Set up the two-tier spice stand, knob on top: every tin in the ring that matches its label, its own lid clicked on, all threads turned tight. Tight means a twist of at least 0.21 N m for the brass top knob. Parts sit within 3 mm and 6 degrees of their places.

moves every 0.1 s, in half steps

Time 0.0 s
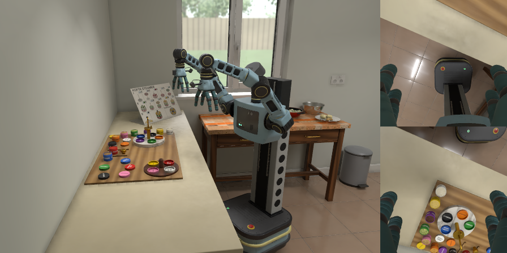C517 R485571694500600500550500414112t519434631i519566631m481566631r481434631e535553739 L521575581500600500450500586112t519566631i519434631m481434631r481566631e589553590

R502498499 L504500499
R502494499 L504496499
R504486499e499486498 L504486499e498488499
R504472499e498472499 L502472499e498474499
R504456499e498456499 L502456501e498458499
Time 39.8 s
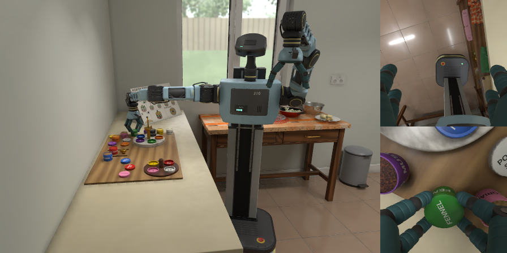C517 R408638678498600501423499437026t520480629i519523630m481524630r481478630e453567620 L592536505500600500401500517112t519566631i519434631m481434631r481566631e629514563

R502492501
R502472501
R502448499
R504408480
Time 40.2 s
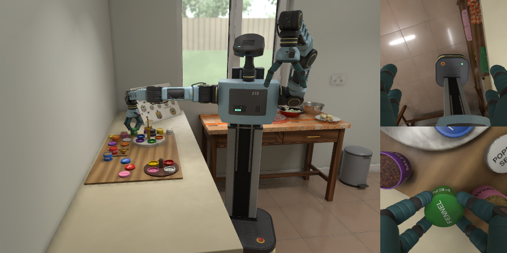C517 R407633678500600500422500437026t520480629i519522630m481524630r481477630e453566619 L590536506501600500401501517112t519566631i519434631m481434631r481566631e628514563

R509376453
R517362411
R526366374
R541398350e549488366
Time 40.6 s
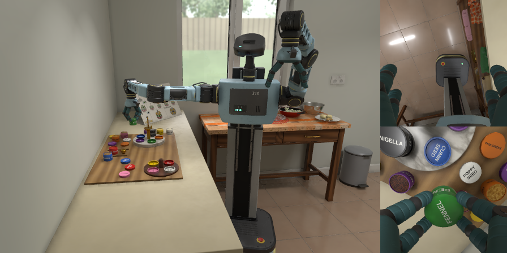C517 R410612664499600501422500437026t520480629i519522630m481524630r481477630e456563606 L591536505500600500401500517112t519566631i519434631m481434631r481566631e629514563

R557434338
R578466337
R595484344
R617494361e618492372
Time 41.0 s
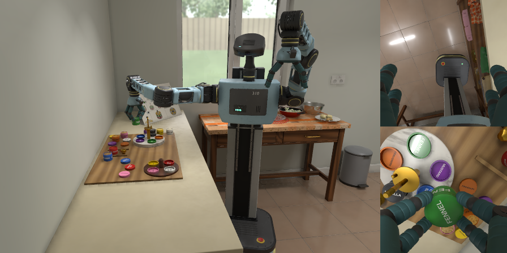C517 R421606638498600501422499437026t520480629i519522630m481524630r481477630e468562582 L591536505500600500401500517112t519566631i519434631m481434631r481566631e629514563

R630502390e623488390
R623524450
R604546509
R568560538
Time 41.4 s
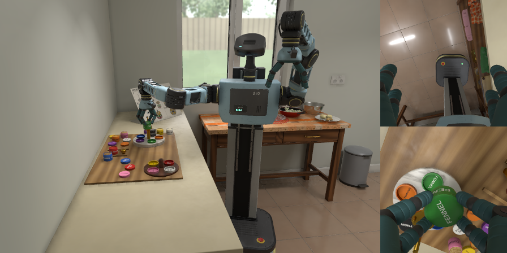C517 R440610630498600500422499437026t520480629i519522630m481524630r481477630e484562568 L591536505500600500401500517112t519566631i519434631m481434631r481566631e629514563

R538562536
R517544521
hold
hold
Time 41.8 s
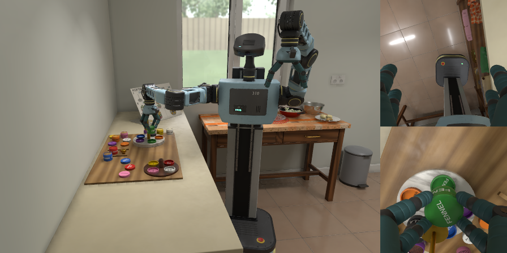C517 R443617633500600500423500437026t520480629i519522630m481524630r481477630e483564569 L591536505500600500401500517112t519566631i519434631m481434631r481566631e629514563

hold
hold
hold
R504508501
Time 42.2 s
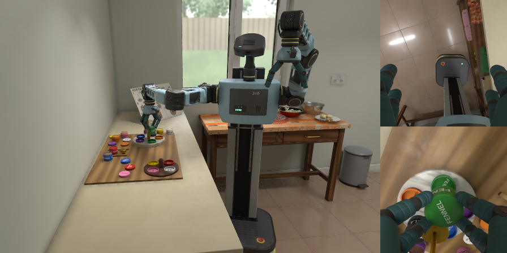C517 R443618633500600500422500437026t520480629i519522630m481524630r481477630e483564569 L591536505500600500401500517112t519566631i519434631m481434631r481566631e629514563

R504520501
R504536501
R504548501
R504548501
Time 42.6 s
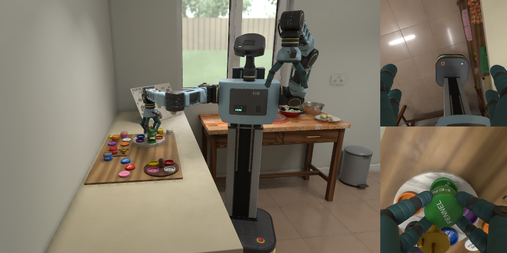C517 R443624633500600500422500437026t520480629i519522630m481524630r481477630e483565568 L591536505500600500401500517112t519566631i519434631m481434631r481566631e629514563

R504540501
R504528501500500500500
R504522501
R502518501
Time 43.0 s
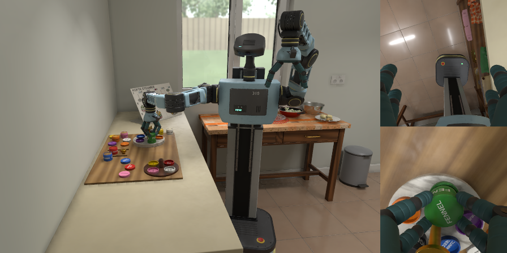C517 R443629633500600500422500437026t520480629i519522630m481524630r481477630e483567569 L591536505500600500401500517112t519566631i519434631m481434631r481566631e629514563

R501516502
R501514502
R501512502
hold
